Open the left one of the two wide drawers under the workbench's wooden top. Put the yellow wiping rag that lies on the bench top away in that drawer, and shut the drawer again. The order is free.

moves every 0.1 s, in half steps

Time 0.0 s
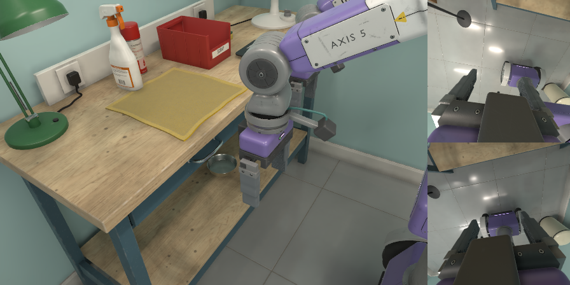C537 R552628456500600500558500581094e618534446 L514608358500600500558500581094e579522334

L500500500500500500460
L499504504503498500460
L498510513507494500460
L493518527514488500500
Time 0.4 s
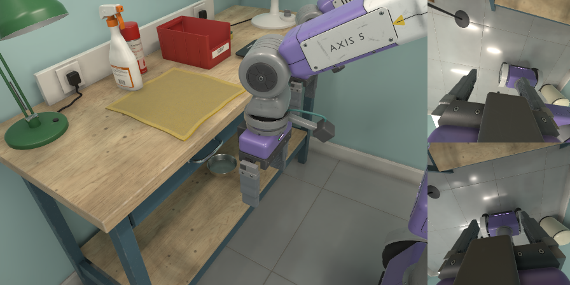C537 R552628456500600500558500581094e618534446 L514609360500600504556497583091e579522334

L491526540523484499500
L489534551528480498463
L487536554530478499500
L487536554530478499500
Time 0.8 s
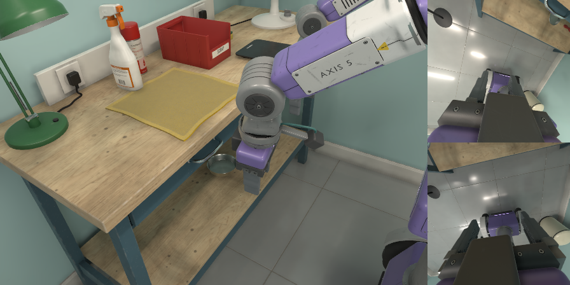C537 R552628456500600500558500581094e618534446 L511617371499597524542478588046e575524334

L488536555530478499500
L487536557532478500500
L487534554533478499500
L487534554531478497500
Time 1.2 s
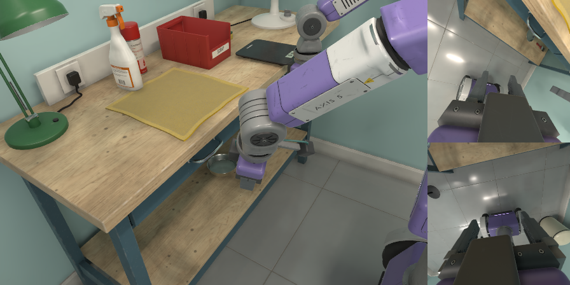C537 R552628456500600500558500581094e618534446 L508625383494589546527457586046e569528334

L484534555530478499500
L485534556532478500500
L485534553532478500500
L486534551530478499500
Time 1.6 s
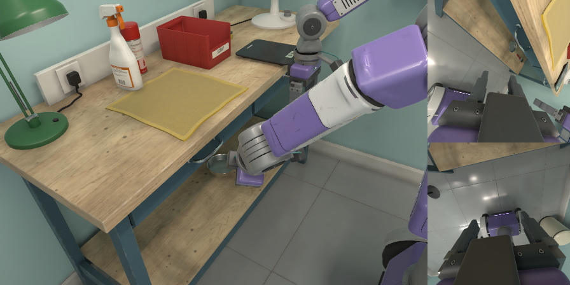C537 R552628456500600500558500581094e618534446 L505632395485576563512438577046e562536331

L485534553531478497500
L485532553533478499500
L485534553532478500500
L486532549530478499500
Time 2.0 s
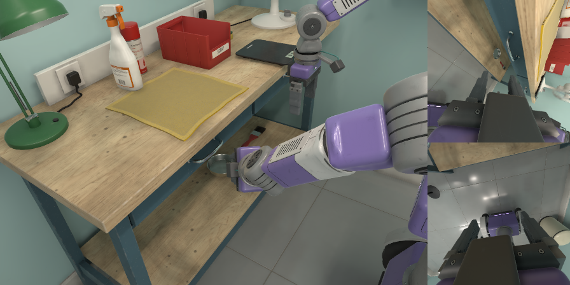C537 R552628456500600500558500581094e618534446 L502640407475560576499421562046e552552320

L486528544527480499500
L486524541527482499500
Re500500500 L483522542529480501500e505704445
L481524545529478501500e516700477
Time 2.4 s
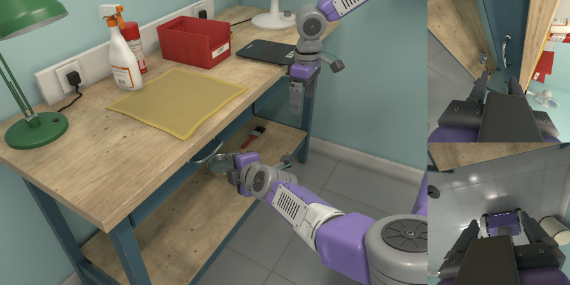C537 R552628456500600500558500581094e618534446 L499645415465546582491412546046e549591304

L481526548532476500500e527692507
L483530549532478500500e540686530
L480530549529478501500
L477530550526480498500
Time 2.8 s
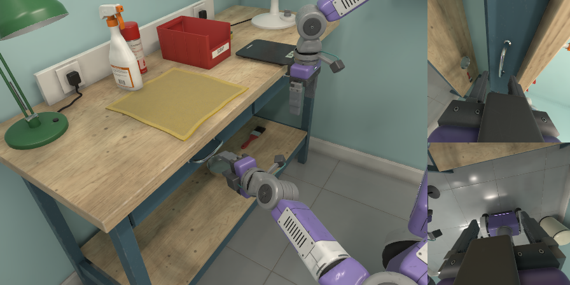C537 R552628456500600500558500581094e618534446 L494652427450526582484403521046e557630310

L469524554520486499500
L461518556512492501500
L458510549
L461506541
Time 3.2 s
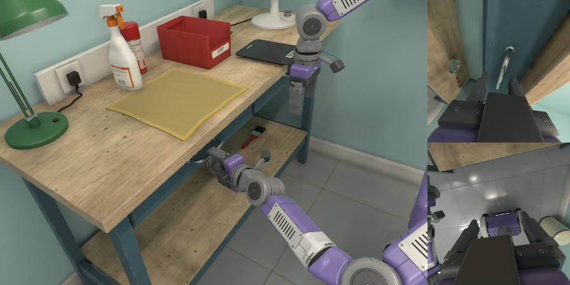C537 R552628456500600500558500581094e618534446 L485656438445520581483402513046e557641325

L475502529502500501500
L487502518
L495500507
hold
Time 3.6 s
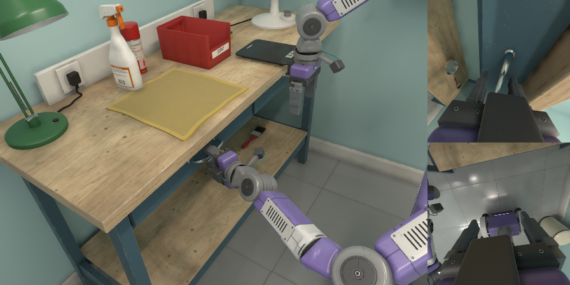C537 R552628456500600500558500581094e618534446 L482656441445519581483402512046e555640330

L500500500500500500460
L500500500500500500460
L502500501500500500460
L502500501500500500460
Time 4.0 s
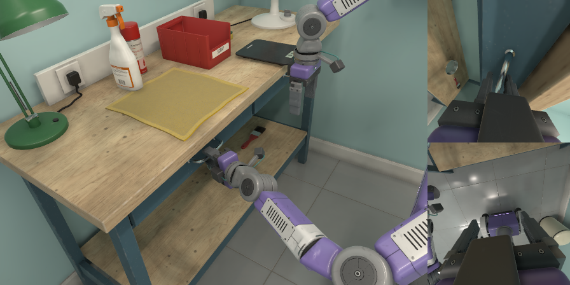C537 R552628456500600500558500581094e618534446 L482656441445519581483402512021e555640330

L500500500500500500472
hold
hold
hold
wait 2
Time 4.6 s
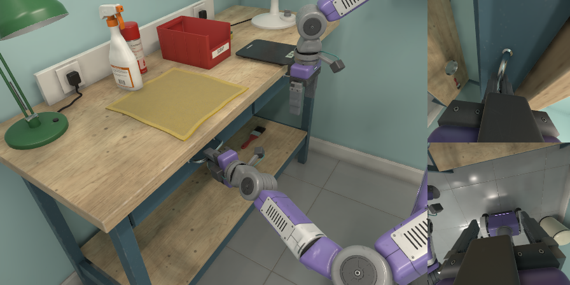C537 R553628456500600500558500581094e618534446 L482655441445519581485402512011e554640330

R488498504502498504486 L505508496
R474494506505498511500 L512508489
R456490511512496518500 L532508476
R441486515514494525500 L554508462
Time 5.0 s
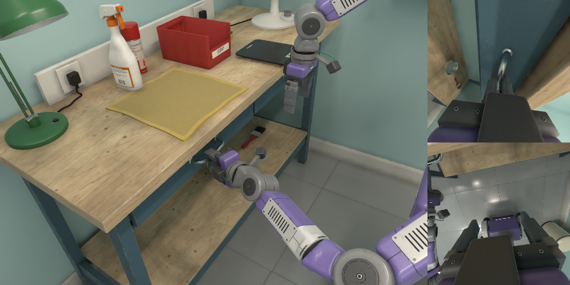C537 R548627457495600502557501582094e617534445 L483655440445519581485402512011e556641328

R431484515517492529500 L574508447
R426482519517492531500 L583508441501500496500e556518427
R424482518517492531500 L584508439e557510425
R425482516517492531500 L585508438e559504426
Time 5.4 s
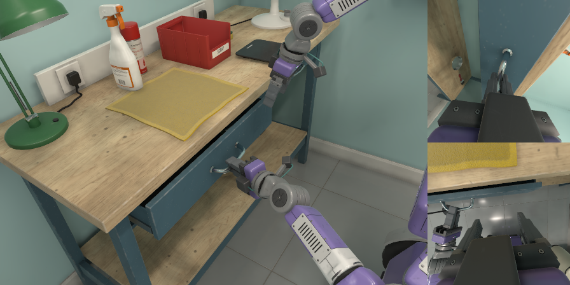C537 R531623461470594515551503586080e615535442 L501655428444519581485402513011e568646314

R425482516519494533500 L588508437e563498427
R426480519519494533500 L588508437
R425478516518492530500 L587508439
R425478516518492530500 L587508439
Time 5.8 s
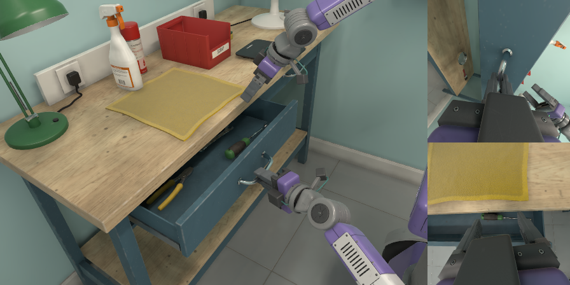C537 R514619465449582525546502589080e610537438 L519655415444519581485402512011e584647299

R427480517517492531500 L588508437
R429484518517492531500 L587508439
R436494519514494525500 L583508441
R446506518510496517500 L576508443
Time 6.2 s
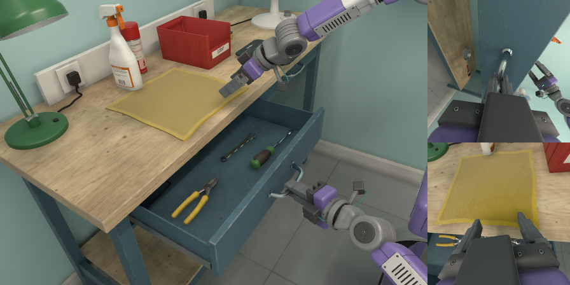C537 R499616469431566530541500591080e604544433 L537655402444519581485402512011e604643287

R459522520506498512500 L560508456
R469532520 L539508471
R477530516 L520506485
R486520510
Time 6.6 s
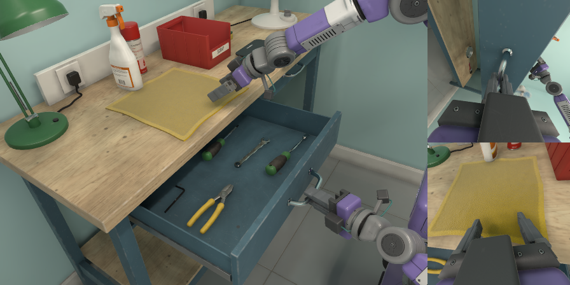C537 R491622473428562531540500592080e598552434 L546655396444519581485402512011e615639283

R495508504
hold
R500500500
hold
R500502500
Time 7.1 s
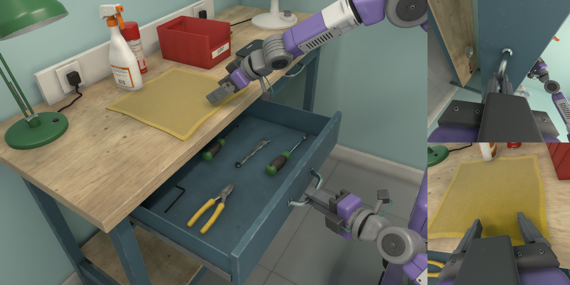C537 R490623474428561531540500592080e597554435 L546655396444519581485402513011e615639283

R501510498
R501518498
R501516498
R500510500
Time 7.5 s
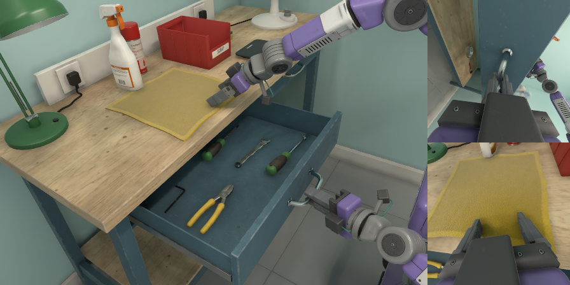C537 R491626473428561531540500592080e596555434 L546655396444519581485402513011e615639283

R500506500
hold
hold
R500504500498500499490
R500504500498500499490
